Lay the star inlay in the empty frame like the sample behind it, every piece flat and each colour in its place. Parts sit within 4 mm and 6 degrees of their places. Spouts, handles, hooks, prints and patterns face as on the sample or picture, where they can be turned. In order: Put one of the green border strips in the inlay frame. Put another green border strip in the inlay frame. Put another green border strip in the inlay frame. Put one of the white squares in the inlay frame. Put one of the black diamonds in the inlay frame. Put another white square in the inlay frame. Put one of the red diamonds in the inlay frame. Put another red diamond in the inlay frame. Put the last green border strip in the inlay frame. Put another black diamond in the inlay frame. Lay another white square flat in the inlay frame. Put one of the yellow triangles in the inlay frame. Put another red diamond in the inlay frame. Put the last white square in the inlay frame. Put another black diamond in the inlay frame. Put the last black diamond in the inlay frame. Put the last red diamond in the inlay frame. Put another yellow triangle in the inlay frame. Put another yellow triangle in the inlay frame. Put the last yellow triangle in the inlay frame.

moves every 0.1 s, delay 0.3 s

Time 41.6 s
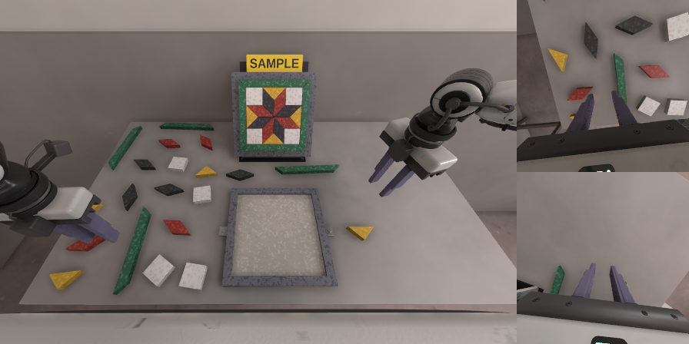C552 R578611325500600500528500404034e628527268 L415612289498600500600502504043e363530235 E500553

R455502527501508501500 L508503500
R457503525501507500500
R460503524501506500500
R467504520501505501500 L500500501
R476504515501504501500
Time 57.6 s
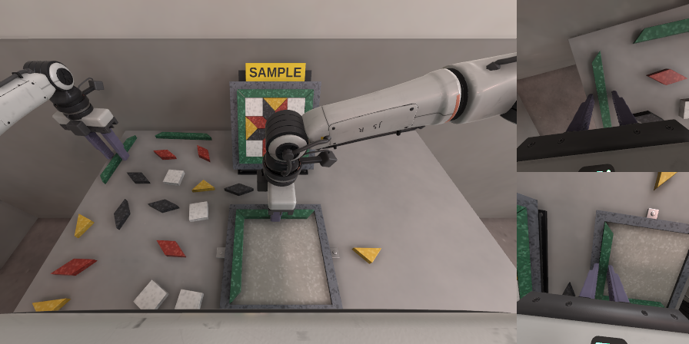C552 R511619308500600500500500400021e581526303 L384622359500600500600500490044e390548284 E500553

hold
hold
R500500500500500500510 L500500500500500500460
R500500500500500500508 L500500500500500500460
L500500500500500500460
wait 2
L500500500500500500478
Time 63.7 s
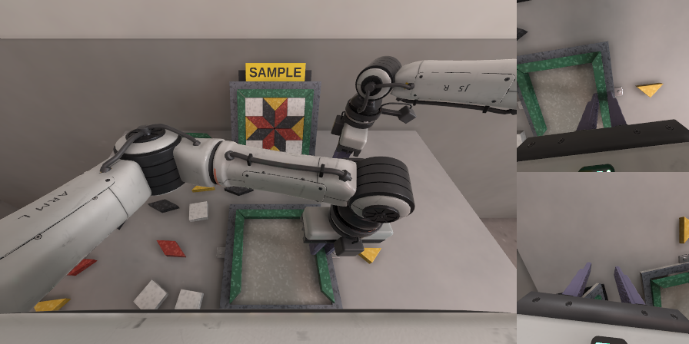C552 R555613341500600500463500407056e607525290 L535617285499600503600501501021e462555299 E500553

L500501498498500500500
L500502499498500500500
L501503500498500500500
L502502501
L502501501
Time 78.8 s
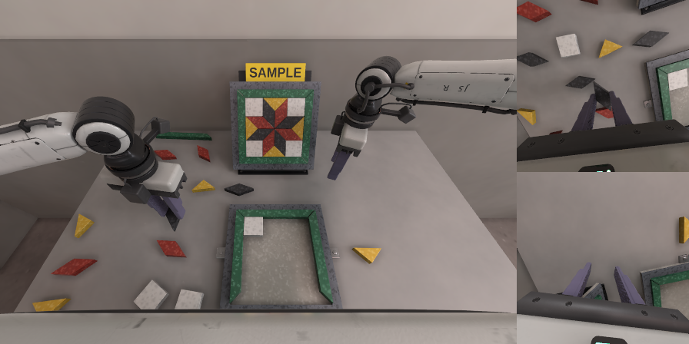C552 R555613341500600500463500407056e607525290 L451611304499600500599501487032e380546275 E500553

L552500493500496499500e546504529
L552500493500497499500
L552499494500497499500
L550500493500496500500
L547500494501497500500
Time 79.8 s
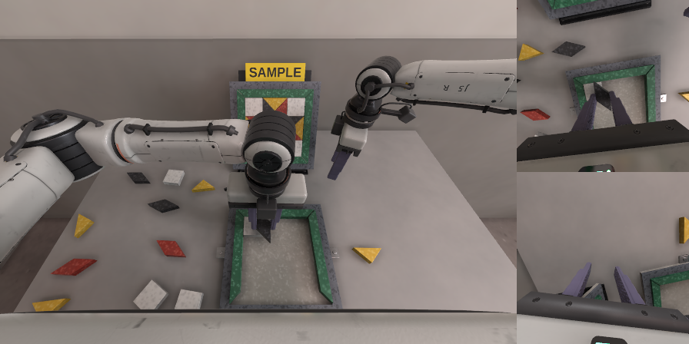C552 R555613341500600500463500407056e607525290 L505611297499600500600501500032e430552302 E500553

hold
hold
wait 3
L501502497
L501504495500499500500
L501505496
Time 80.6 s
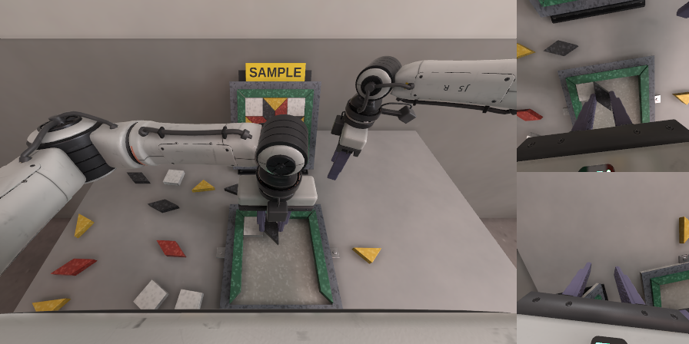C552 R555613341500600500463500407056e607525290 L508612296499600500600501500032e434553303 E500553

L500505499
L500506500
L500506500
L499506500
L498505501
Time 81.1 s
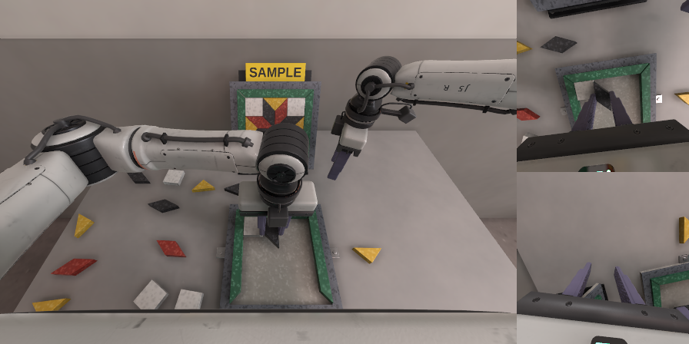C552 R555613341500600500463500407056e607525290 L508615295499600500600501501032e434555302 E500553

L499503501
hold
L500500500
hold
hold
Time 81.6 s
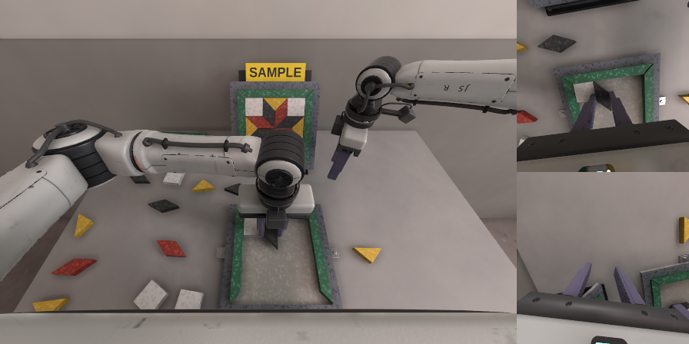C552 R555613341500600500463500407056e607525290 L508617295499600500600501501032e434556302 E500553

L500500500500500500510
L500500500500500500508
hold
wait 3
L500496500
L500490500
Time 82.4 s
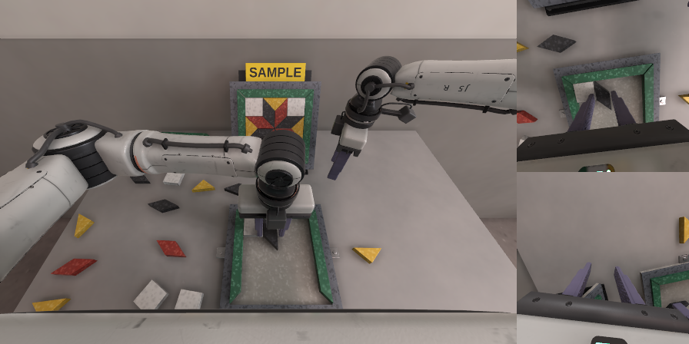C552 R555613341500600500463500407056e607525290 L508617295499600500600501501040e434556302 E500553

L496488503500500500529
L488492508500501500500
L478496514e476492499
L468499519500502500500
L462500523500502500500
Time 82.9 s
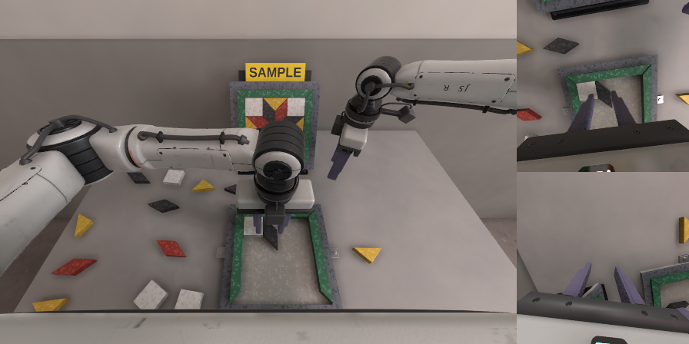C552 R555613341500600500463500407056e607525290 L506614296499600500600501501040e433555302 E500553

L459500525500502500500
L458500526500502500500
L458500526500502500500
L458500526500502500500
L458500526500502501500
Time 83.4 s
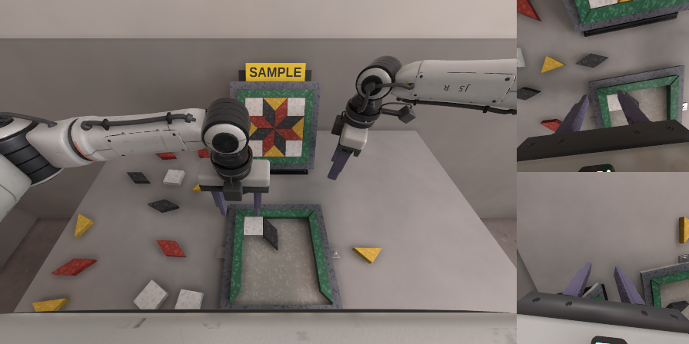C552 R555613341500600500463500407056e607525290 L487613308500600500600500497069e415551299 E500553

L458500526500502501500
L458500526500502500500
L458500526500502500500e479492486
L457500526501502501500e483492488
L459500526501502501500e486495489
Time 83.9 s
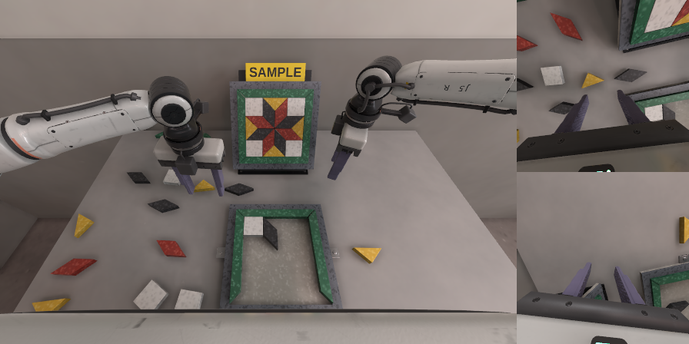C552 R555613341500600500463500407056e607525290 L463613322500600500600500493069e397549290 E500553

L462500524500502500500e489496491
L468501520500502500500
L477503514
L486504508501501501500
L494503504
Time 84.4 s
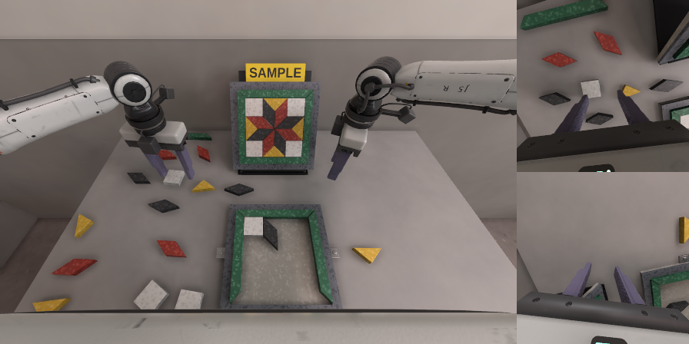C552 R555613341500600500463500407056e607525290 L441613336501600500599499489069e388546283 E500553

L499502501
hold
hold
hold
L500505500500499500500
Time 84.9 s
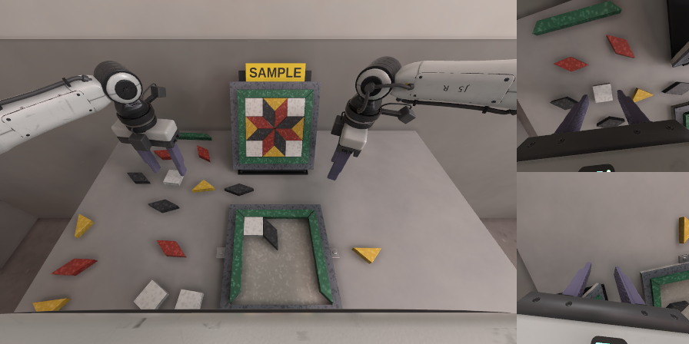C552 R555613341500600500463500407056e607526290 L436615339500600500599500488069e387546282 E500553

L500510501
L499513500
L499513500
L500510500
L501505500
L500502500
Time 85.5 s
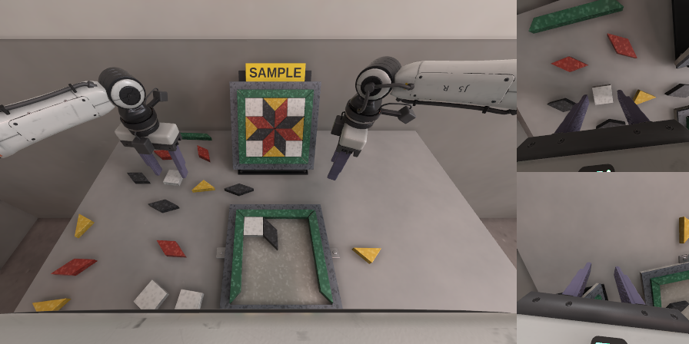C552 R555613341500600500463500407056e607526290 L436618339500600500599500489069e387548282 E500553

L500501500
hold
hold
L500500500500500500460
L500500500500500500460
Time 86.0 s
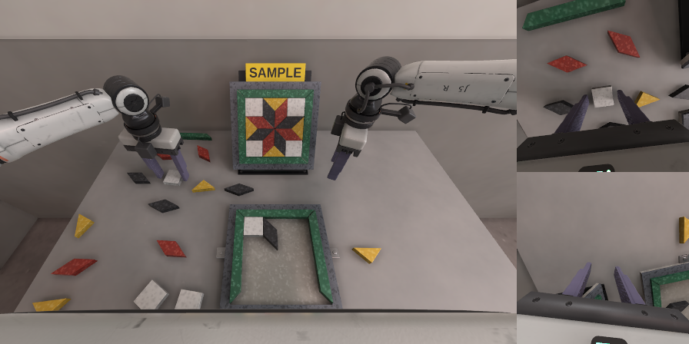C552 R555613341500600500463500407056e607526290 L436621339500600500599500489069e387549282 E500553

L500500500500500500460
L500500500500500500460
L500500500500500500490
L500500500500500500490
L500499500500500500490
L500493500
L502486499
L509482496
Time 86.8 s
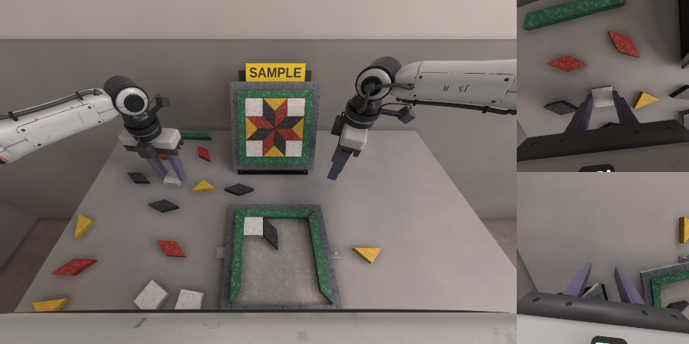C552 R555613341500600500463500407056e607526290 L436621339500600500599500489047e387549282 E500553

L519482492500499500500
L531484487
L539487484500498500500e514497513
L544493482e517497515
L547498480499498500500
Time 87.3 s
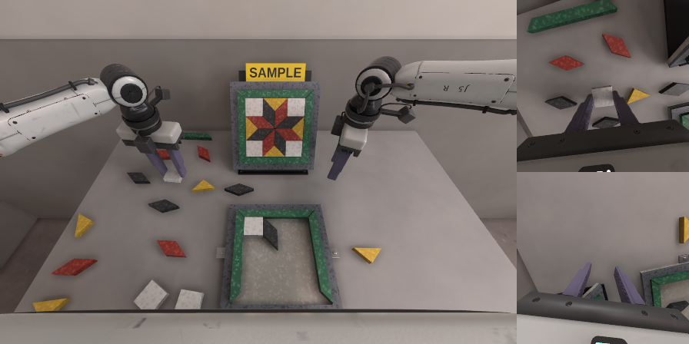C552 R555613341500600500463500407056e607526290 L440614337500600501599500489047e388547283 E500553

L548500479
L548500480500499499500
L547500480500498499500
L547500480
L548500480500498500500
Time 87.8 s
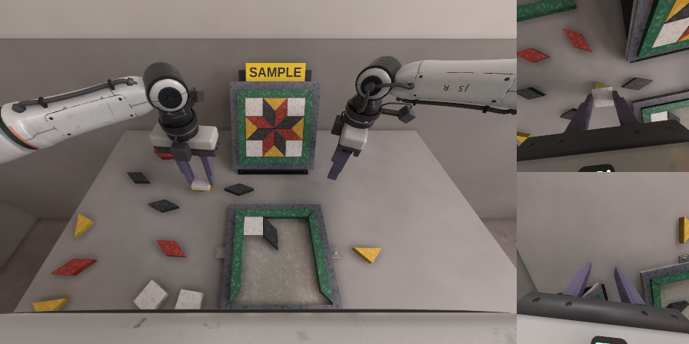C552 R555613341500600500463500407056e607525290 L464611327499600500600501492047e399547292 E500553

L548500479e539500514
L547500480500498499500
L547499480500498499500
L548500480
L547500480500499500500
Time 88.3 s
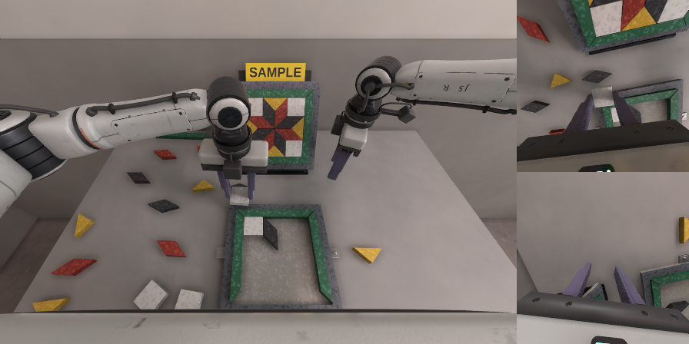C552 R555613341500600500463500407056e607525290 L491611316499600500600501496047e418549300 E500553

L544500481500498499500
L540500483500498499500
L531501487
L521503491
L511503496
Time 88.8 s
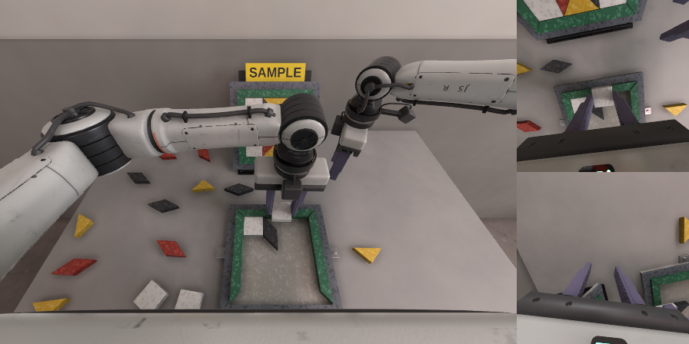C552 R555613341500600500463500407056e607525290 L517611305499600500600501499047e442551303 E500553

L503502499
hold
hold
hold
hold
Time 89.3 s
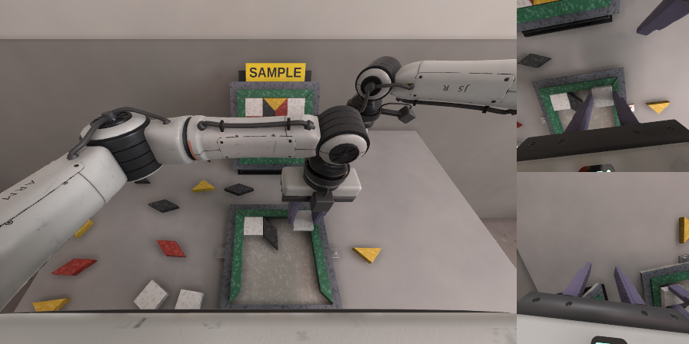C552 R555613341500600500463500407056e607525290 L527612301500600500600500500047e452552302 E500553

hold
L499502496
L497504493500499500500
L498505495
L500505498e500500500
L500506500e501500500
L500506500e500501500
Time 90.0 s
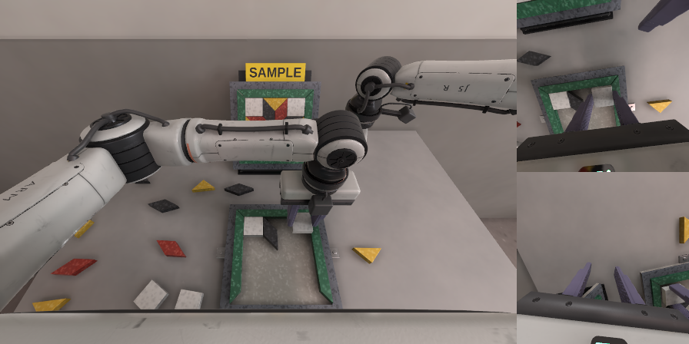C552 R555613341500600500463500407056e607525290 L526613300500600500600500501047e452552302 E500553

L501506501
L501505502
L501503501
hold
hold
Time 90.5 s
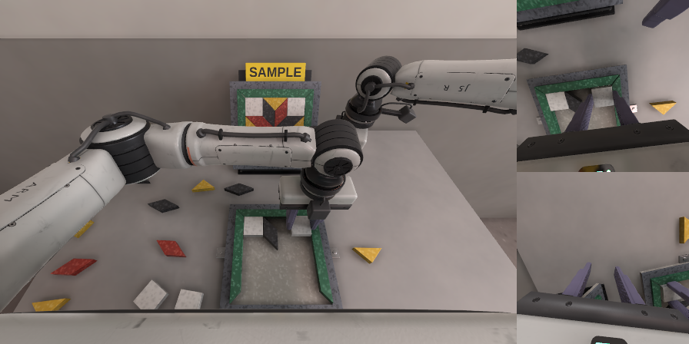C552 R555613341500600500463500407056e607525290 L526616299500600500600500501047e452553302 E500553

L500500501500500500510
L500500501500500500508
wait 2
L500499500
L500493500
L499488500
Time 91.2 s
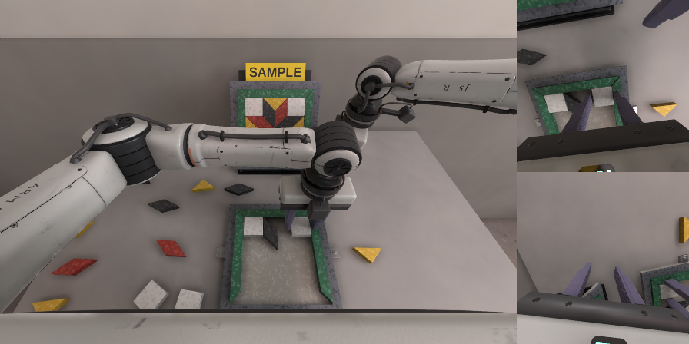C552 R555613341500600500463500407056e607525290 L527617300500600500600500501055e452553302 E500553

L492489505
L484494513
L474498521
L466499526
L461500528
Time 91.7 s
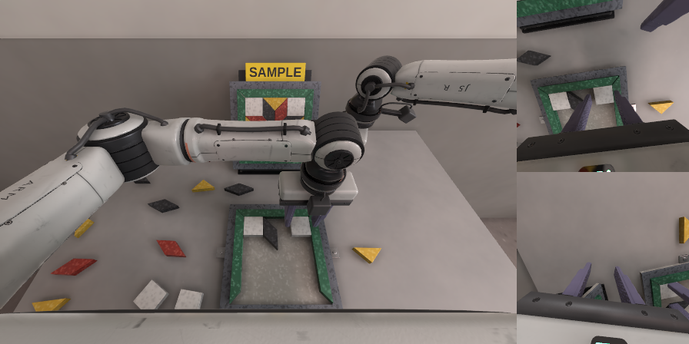C552 R555613341500600500463500407056e607525290 L525613301500600500600500501055e450552303 E500553

L459500529
L458500529
L458500529e466493496
L459500530
L459500531
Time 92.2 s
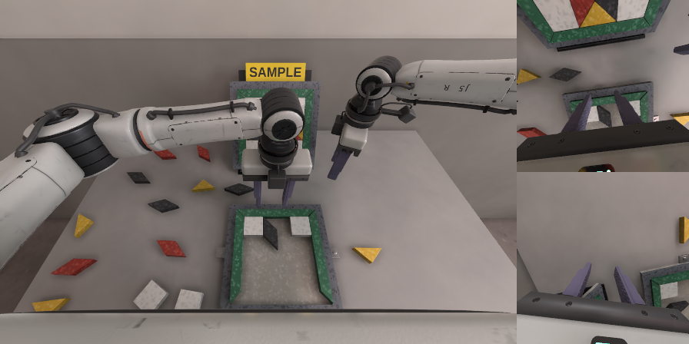C552 R555613341500600500463500407056e607525290 L506613315500600500600500501055e432551303 E500553

L460500531
L460500532
L461500533
L463500535501499501500
L465500537501493501500
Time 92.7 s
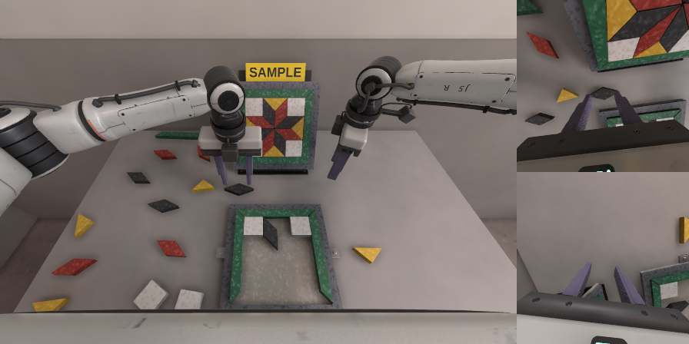C552 R555613341500600500463500407056e607525290 L484613331500600500600500501055e415549300 E500553

L467500538500487500500
L471500538500485500500e504494502
L475500535501486501500e509492505
L482502528501489501500
L489504520501493500500
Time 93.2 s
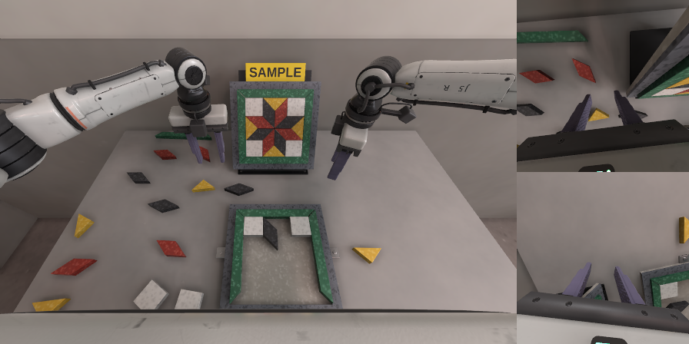C552 R555613341500600500463500407056e607525290 L463613351500600499599500511055e410547298 E500553

L495504511501497500500
hold
L500501500
hold
hold
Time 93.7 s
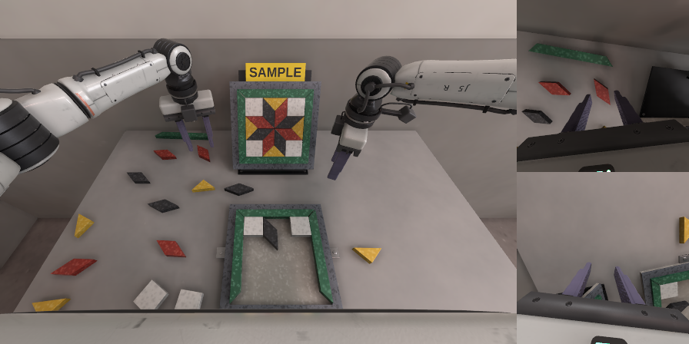C552 R555613341500600500463500407056e607525290 L454614364500600500596500528055e415545300 E500553

hold
L500505500
L499510500
L500513500
L500513500
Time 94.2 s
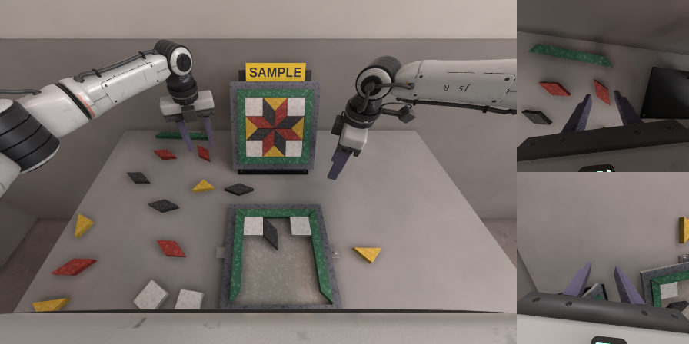C552 R555613341500600500463500407056e607525290 L454615364500600500596500528055e415546300 E500553

L500510500
L500506500
hold
hold
hold
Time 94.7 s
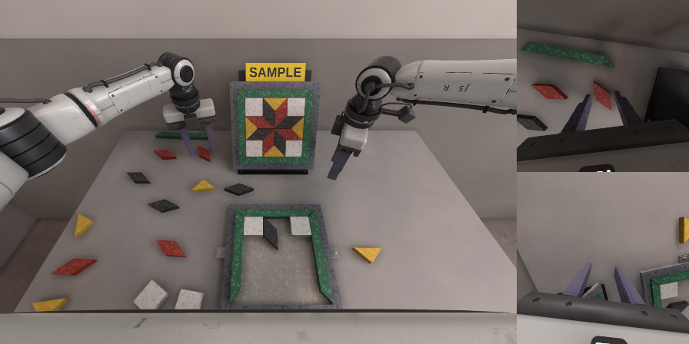C552 R555613341500600500463500407056e607525290 L454621364500600500596500528055e416548300 E500553

L500500500500500500460
L500500500500500500460
L500500500500500500460
hold
hold
L500500500500500500465
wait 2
L500496500
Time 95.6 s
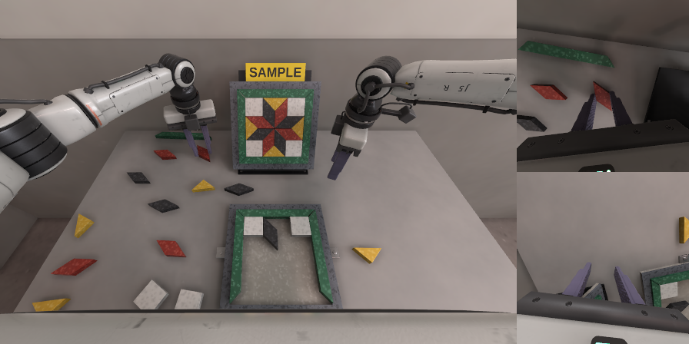C552 R555613341500600500463500407056e607525290 L454621364500600500596500528033e416549300 E500553

L500490500
L503484495500502500500
L509482486500505500500
L515483476500509500500
L522486465499513500500
L527490459499516500500e491497497
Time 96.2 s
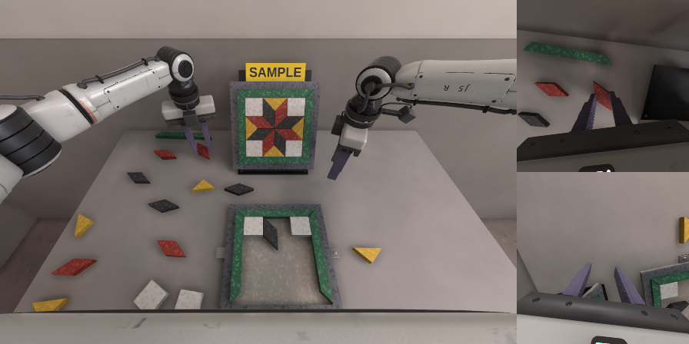C552 R555613341500600500463500407056e607525290 L455616362500600501597500526032e415547300 E500553

L531496456499518500500e495499498
L534499455499518500500e499502499
L535501456499518500500e506503502
L536501458499518500500
L538500458499518500500
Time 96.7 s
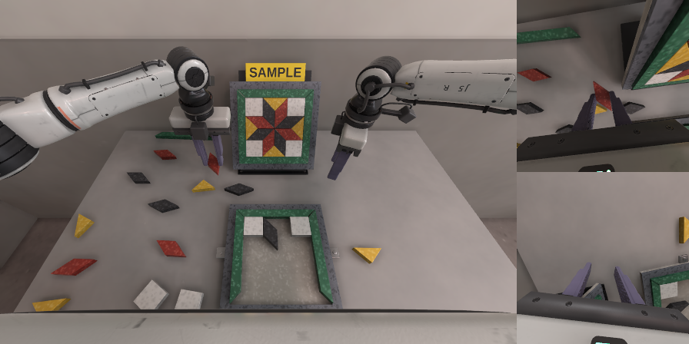C552 R555613341500600500463500407056e607525290 L469611342499600501600501498032e409546297 E500553

L539500459499518500500
L539500461499518499500
L540500462499518499500
L541500463500518500500
L541500466500518500500e538498507
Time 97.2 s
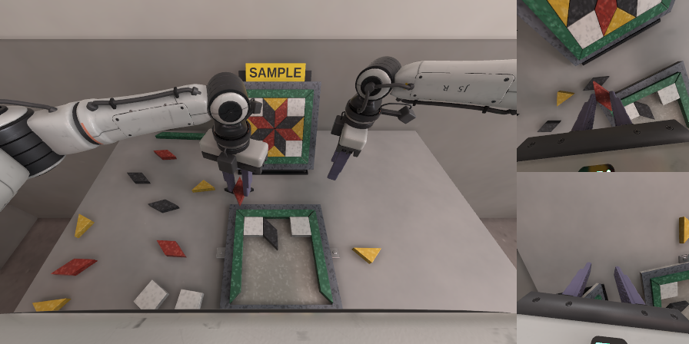C552 R555613341500600500463500407056e607525290 L490611319499600501593501464032e416548300 E500553

L540500469500517500500
L533500475500513499500
L524502482499509499500
L515503489499506499500
L507503495
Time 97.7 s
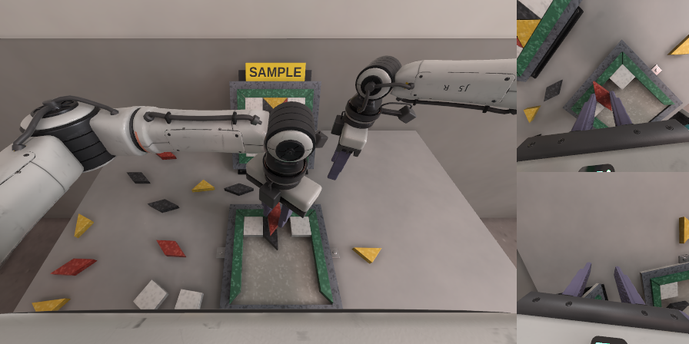C552 R555613341500600500463500407056e607525290 L512611300499600501576501435032e436548304 E500553

hold
L500500501500500500500
hold
hold
L499500500
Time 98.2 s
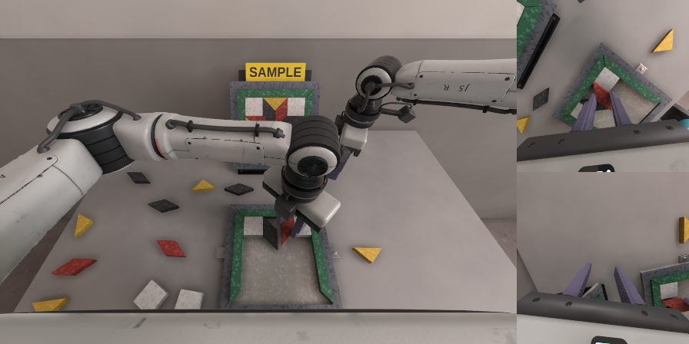C552 R555613341500600500463500407056e607525290 L518612296500600500571500430032e443549304 E500553

hold
L500500500
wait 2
L497502498
L495505496
L496506497
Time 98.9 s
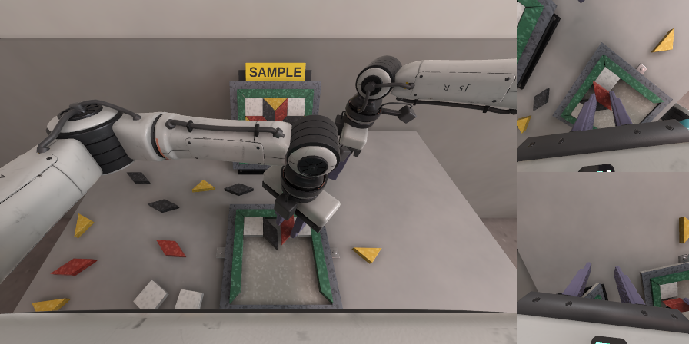C552 R555613341500600500463500407056e607525290 L518612296500600500571500430032e443549304 E500553

L499505499
L500505500
L500506500
L500506500
L500505500
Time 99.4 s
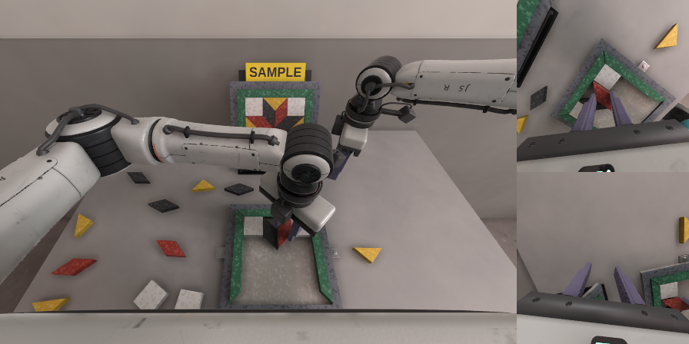C552 R555613341500600500463500407056e607525290 L516615295500600500571500430032e442551303 E500553

L500503500
hold
hold
L500500501500500500510
L500500501500500500508
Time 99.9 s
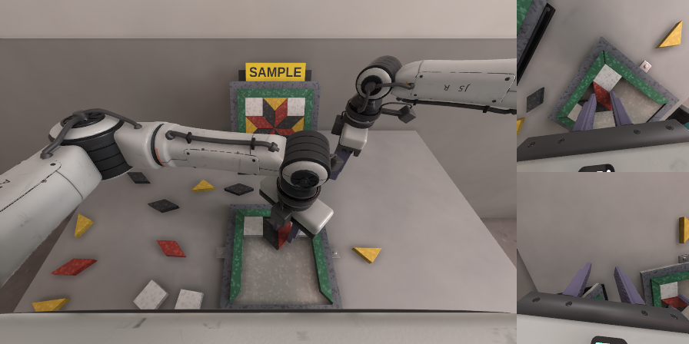C552 R555613341500600500463500407056e607525290 L516617295500600500571500430032e442552303 E500553

hold
hold
hold
hold
R498500500 L500499500
R488500500 L500493500
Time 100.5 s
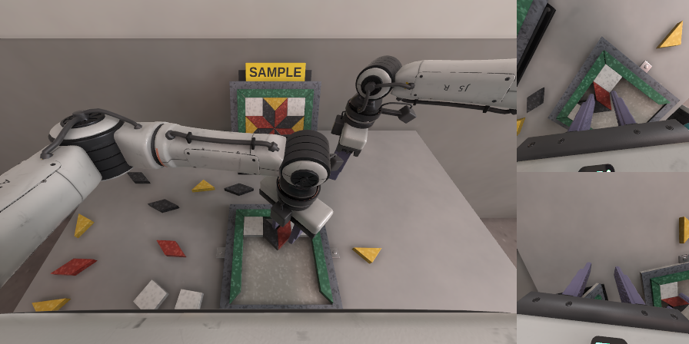C552 R555613341500600500463500407056e607525290 L516617295500600500571500430040e442552303 E500553

R478500500 L498488500500500500515
R477500500 L491489505500502500500
R482500500500501500500 L482494513500504500500
R490501500 L472498521500506500500
R496500500500500500500 L464499526500508500500
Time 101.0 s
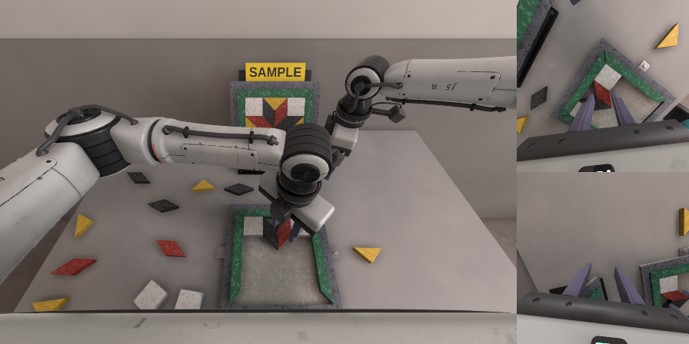C552 R549613341500600500463500407056e604525293 L515614296500600500571500429040e441551303 E500553

R499500500 L460500530500509500500
L457500531500509500500
L456500532500509501500e462491491
L456500532500510501500
L456500532500510500500
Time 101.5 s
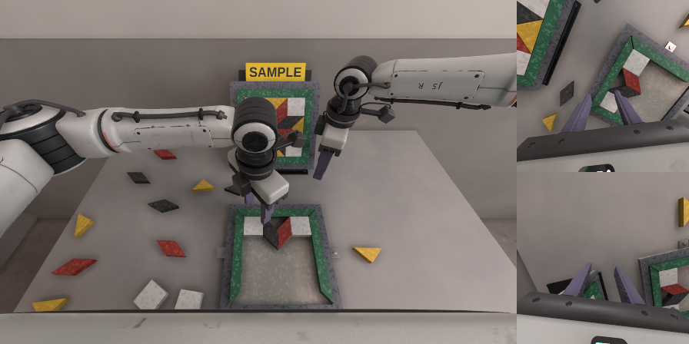C552 R545613341500600500463500407056e601525295 L497613309501600500560500420055e424549302 E500553

L456500531500509500500
L456500532501509501500
L457500532501510501500
L457500532500510500500
L456500532500509500500
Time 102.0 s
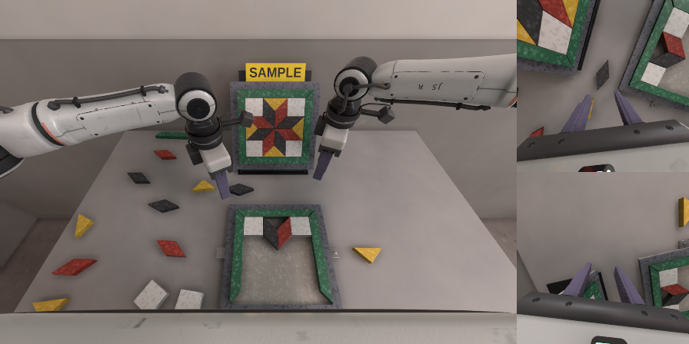C552 R545613341500600500463500407056e601526295 L473613326501600500545500411055e405546296 E500553

L456500532501509501500
L457500532501510501500e492495495
L457500531501510500500e495494498
L456500531500509500500e497495498
L459500530501509501500
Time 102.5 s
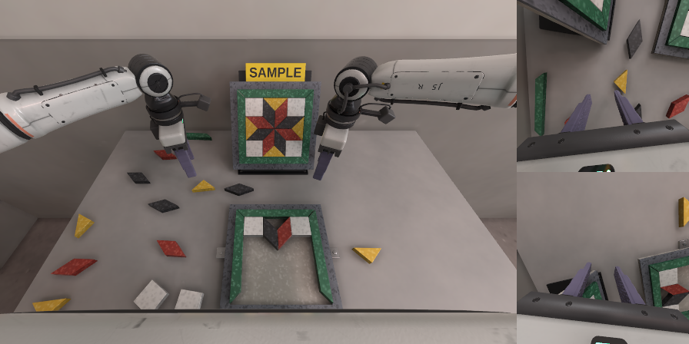C552 R545613341500600500463500407056e601526295 L448613344500600500528500404055e396544290 E500553

L464500527501509501500
L472502521501507500500
L481504515501504500500
L491504508
L497502502500501501500
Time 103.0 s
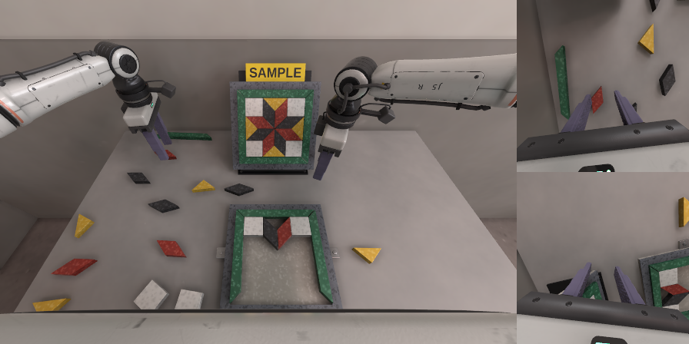C552 R545613341500600500463500407056e601526295 L426613360501600500512500401055e396542291 E500553

L500501500
hold
L500500500
hold
hold
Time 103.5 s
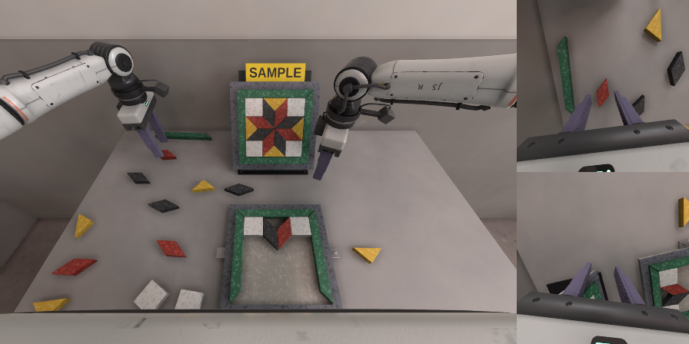C552 R545613341500600500463500407056e601526295 L422615363500600500508500400055e398543292 E500553

hold
L500505500
L499510500
L499513500500499500500
L499513500
L500510500
L500506500
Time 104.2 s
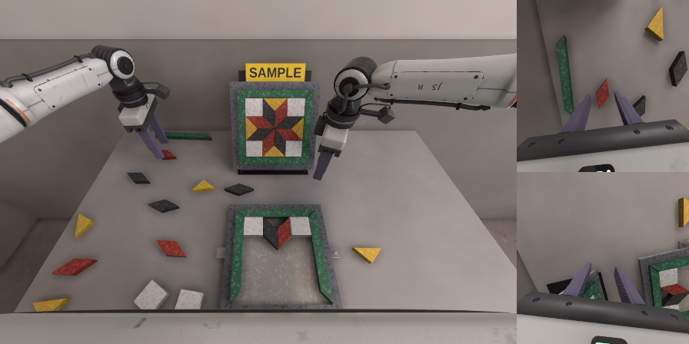C552 R545613341500600500463500407056e601526295 L422617363500600500509500400055e398544292 E500553

hold
L500501500
hold
hold
hold
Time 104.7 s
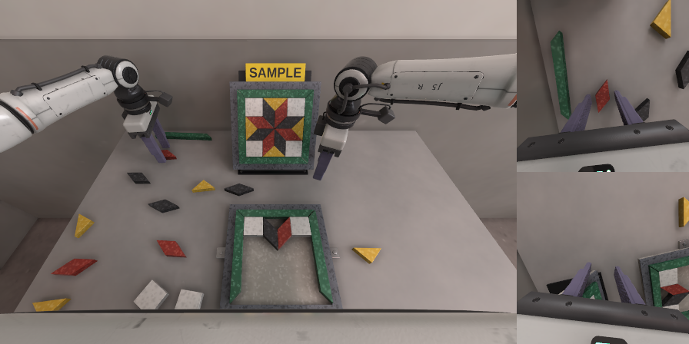C552 R545613341500600500463500407056e601526295 L422621363500600500509500400055e398546292 E500553

L500500500500500500460
L500500500500500500460
L500500500500500500460
hold
L500500500500500500460
L500500500500500500467
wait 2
L500496500
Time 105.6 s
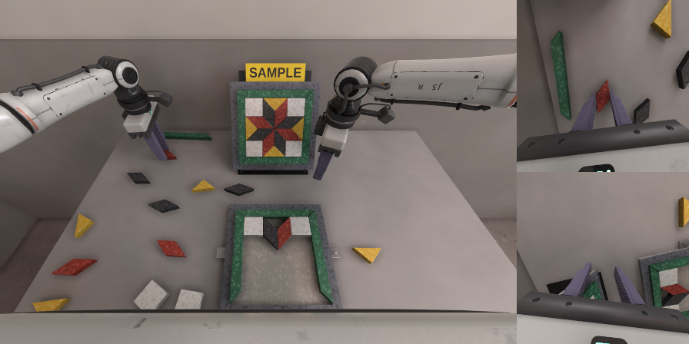C552 R545613341500600500463500407056e601526295 L422621363500600500509500400032e398546292 E500553

L500489500
L504484497
L511482490
L520483482500501500500
L528486474e489492493
L533491469499501500500
L537496466499501500500
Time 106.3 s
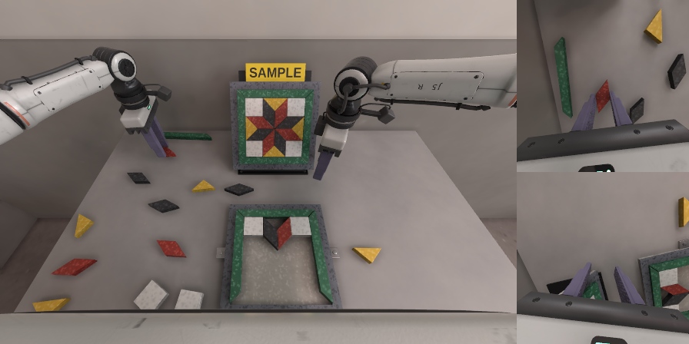C552 R545613341500600500463500407056e601526295 L424615361500600500509500400032e396544291 E500553

L539499465499501499500
L538500465499502499500
L538500465
L538500465e506499505
L538500465500501500500
